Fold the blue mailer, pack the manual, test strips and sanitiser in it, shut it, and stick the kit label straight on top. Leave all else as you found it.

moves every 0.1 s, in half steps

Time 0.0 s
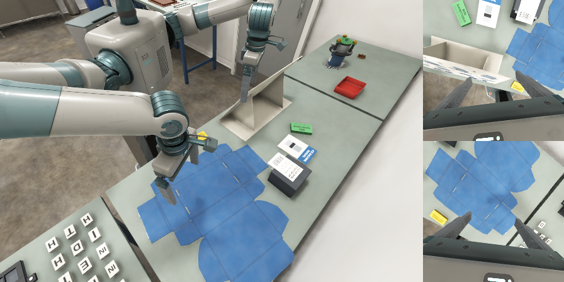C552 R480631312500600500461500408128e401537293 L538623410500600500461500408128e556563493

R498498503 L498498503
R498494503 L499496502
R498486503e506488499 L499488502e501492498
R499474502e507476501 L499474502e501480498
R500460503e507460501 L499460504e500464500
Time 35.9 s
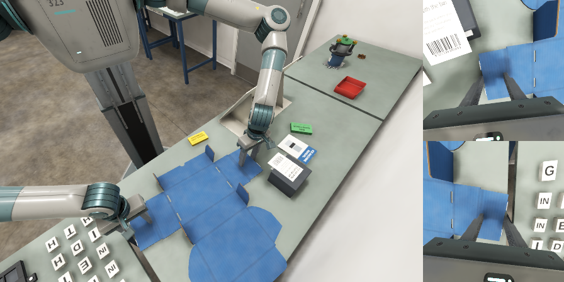C552 R437681293505600503417506444058e351593289 L539681362495600497417494444058e554571437

R515456513 L481456491
R520454517 L475454485
R526454520 L471456483e503480486
R529460523 L468460480
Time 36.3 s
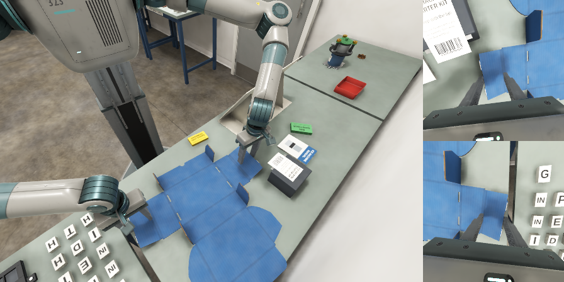C552 R439674294505600503417505444059e352590287 L537674361496600497417495444058e555568437

R529466523 L468468480
R525478518 L473478482
R515488513 L482488489
R497496500 L499496501495502507500
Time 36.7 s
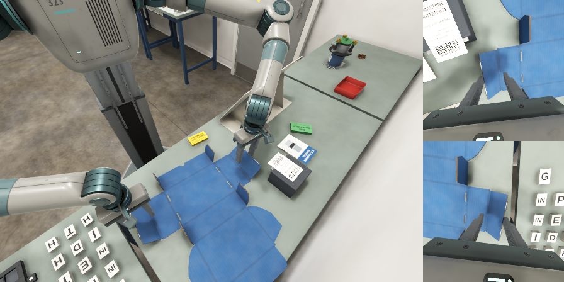C552 R442670296504600503417505444058e355589287 L535669359496600497417495444058e555565435

R478506488505500493500 L518506514
R464528479 L532528523495500507500
R460546477503500494500 L536546527
R470544484 L525542521
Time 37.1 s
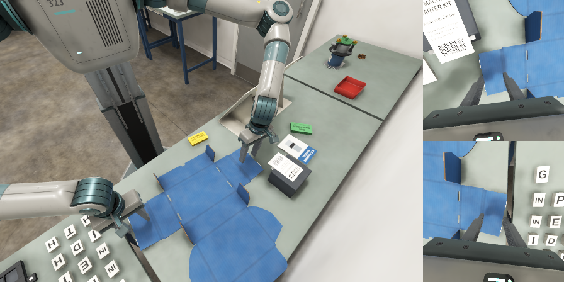C552 R437674293507600505417509444056e349589287 L539674362493600496417491445056e555566439

R481528491
hold
hold
hold
R497498503 L499498501
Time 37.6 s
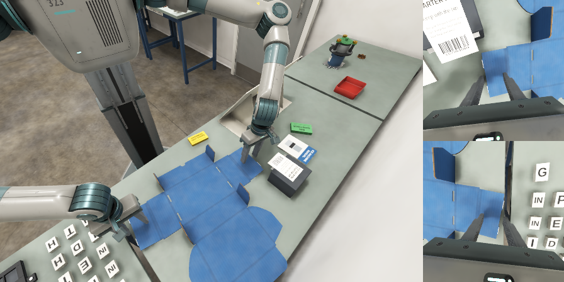C552 R436677292508600505417509444056e347591287 L540677363492600495417491445056e555568440

R500510503 L497510500
R503530503 L494532497
R508540503 L492540494
R512530508 L488530490
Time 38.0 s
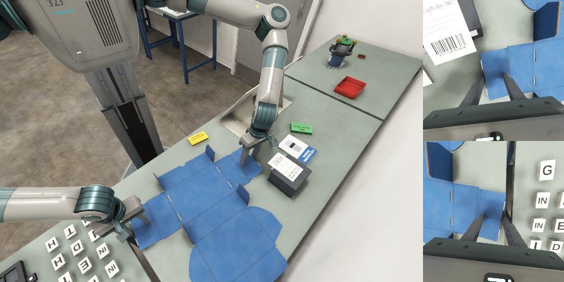C552 R437681293507600505417509444056e349592288 L540681362492600495417491444056e554570439

R514510506 L485508489
R511490509499500501500 L485490492500500497500
R511478509 L485476492502500496500
R515466513497500503500 L482466492503500494500
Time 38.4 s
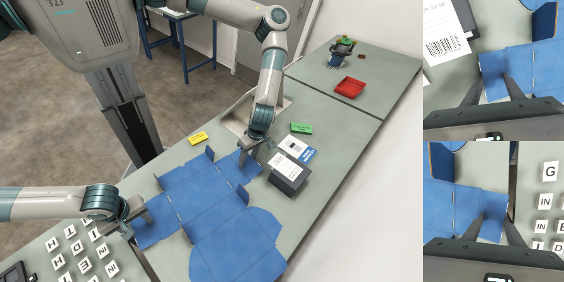C552 R438680293506600504417507444057e351593289 L539680361494600496417493444057e554571437

R522458518496500504500 L474458486503500494500
R530454524495498507500 L466456480503500494500
R537460529495498507500 L460460474503502494500
R542468532497498506500 L455470471503502494500
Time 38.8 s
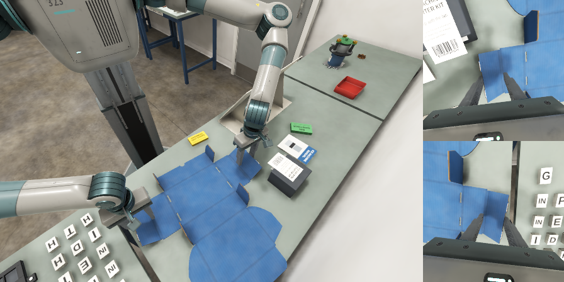C552 R441673296501600500417501444059e357590287 L535673359499600499417499444059e554568434

R540482529497500503500 L456482472503502497500
R532494523
R515500511501500499460 L481498491501500501460
R505498506501500499460 L490498498499500501460
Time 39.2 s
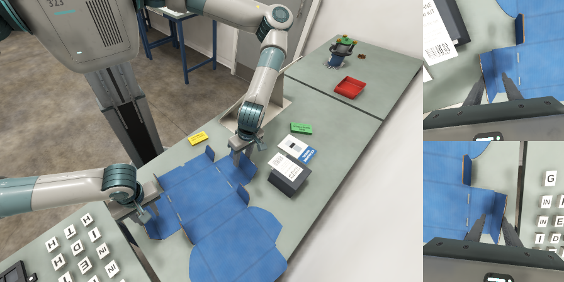C552 R446672298500600500417499444031e363590288 L531672356500600500417500444033e554568429

R500498506501500499460 L493496501499500501460
R498498504501500499483 L496498501499500501481
L499498501500500500500
hold
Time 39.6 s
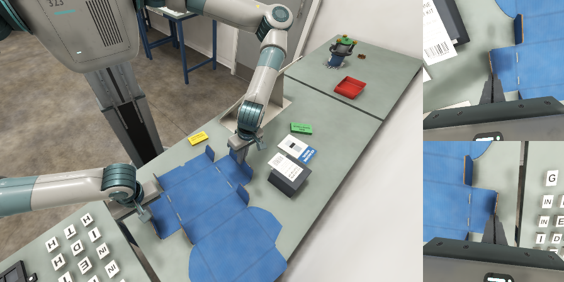C552 R446672299500600500417500444002e363590288 L530672356500600500417500444002e554568429

hold
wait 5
L499500501
hold
hold
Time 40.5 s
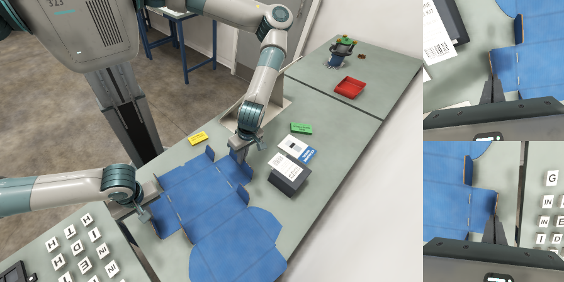C552 R446672299501600500417501444002e362590288 L531672356500600500417499444002e554568429

R500488503 L496490501
R501478504 L493478498
R507462507 L489462497e503478492
R511450512 L485448492
